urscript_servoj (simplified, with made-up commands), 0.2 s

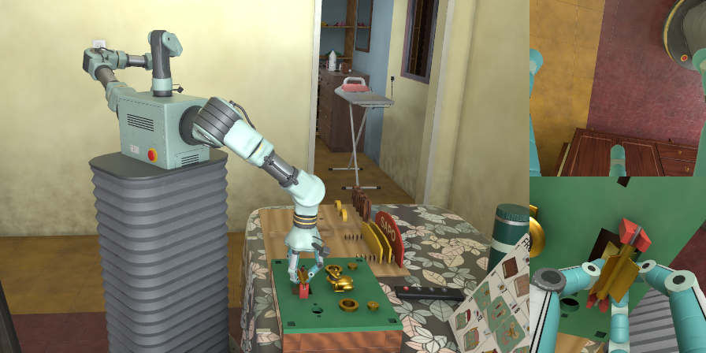R joints 64 135 -109 109 -98 61 -2, -18 -624 113, -3 4 -100, -68 73 5, 14, tips 0 -17 147, 10 8 144, -11 9 145. L joints -5 115 6 103 -97 102 -107, 361 502 338, 0 0 -100, 0 -100 0, 142, tips 0 82 147, 71 -41 147, -71 -41 147. Torso joints 369. Base. Camera -886 -1298 737, 70 65 -30, 68 -73 1
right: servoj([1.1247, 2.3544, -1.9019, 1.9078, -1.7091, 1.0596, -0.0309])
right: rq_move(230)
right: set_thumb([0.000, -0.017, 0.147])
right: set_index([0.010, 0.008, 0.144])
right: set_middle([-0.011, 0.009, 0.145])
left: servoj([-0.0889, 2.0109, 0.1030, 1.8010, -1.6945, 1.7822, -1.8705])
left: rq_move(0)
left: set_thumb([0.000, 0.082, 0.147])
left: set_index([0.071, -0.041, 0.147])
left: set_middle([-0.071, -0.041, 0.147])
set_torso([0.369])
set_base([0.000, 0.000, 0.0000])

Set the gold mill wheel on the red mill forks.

right: servoj([1.1273, 2.3523, -1.9082, 1.9080, -1.7121, 1.0540, -0.0268])
right: rq_move(255)
right: set_thumb([0.000, -0.002, 0.140])
right: set_index([0.010, -0.001, 0.142])
right: set_middle([-0.008, -0.003, 0.141])
set_base([0.000, 0.000, -0.0002])
